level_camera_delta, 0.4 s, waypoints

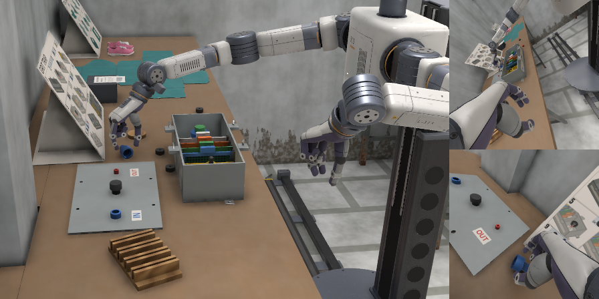R -275 708 1636, 7 99 -12, -88 0 -48, 29, tips 15 17 125, 15 77 125, 6 43 75, -10 40 66, -21 39 60. L 221 532 1100, -1 100 0, 43 0 -90, 35, tips 15 -22 125, 24 -71 125, 6 -72 126, -10 -40 66, -21 -39 59. Base. Camera 752, 1 40 92, 100 -3 0

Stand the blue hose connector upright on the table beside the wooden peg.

R500519499500500500488t500509500i500492500m500500500r500500500l500500500 L500500500500500500501t500500500i500499500m500500500r500500500l500500500 B500500500
